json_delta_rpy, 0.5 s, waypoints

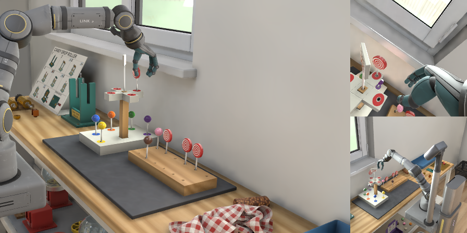R 576 83 298, -1 21 -98, 100 -8 -2, 32, tips 13 17 104, 18 61 106, 4 61 105. Base. Camera -175 -1154 546, 56 78 -26, 82 -57 5

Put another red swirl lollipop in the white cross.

{"arm": {"position": {"x": 22.8, "y": -80.5, "z": -98.0}, "rotation": {"roll": -34.9, "pitch": 3.3, "yaw": 9.2}, "thumb": {"thumb_x": 0.1, "thumb_y": -0.3, "thumb_z": 0.0}, "index": {"index_x": 0.0, "index_y": 0.1, "index_z": 0.0}, "middle": {"middle_x": 0.0, "middle_y": 0.1, "middle_z": 0.0}}, "base": {"forward": 0.1, "left": 0.0, "turn_left": 0.0}}
